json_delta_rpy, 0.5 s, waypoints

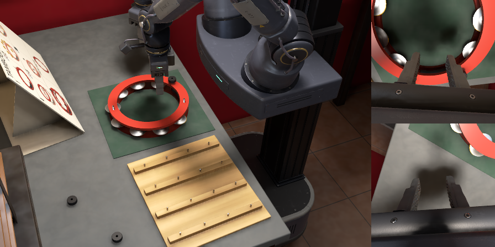R 328 -150 917, 0 0 -100, 83 55 0, 40. L 359 37 885, 0 0 -100, -24 -97 0, 40. Camera 681 1041 1766, -27 -66 -70, -93 37 0

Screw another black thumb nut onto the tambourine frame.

{"right": {"position": {"x": -21.5, "y": 108.7, "z": -11.8}, "rotation": {"roll": 0.0, "pitch": -0.2, "yaw": 50.1}}, "left": {"position": {"x": 96.6, "y": 76.3, "z": -0.3}, "rotation": {"roll": 0.1, "pitch": -0.2, "yaw": 5.2}}}
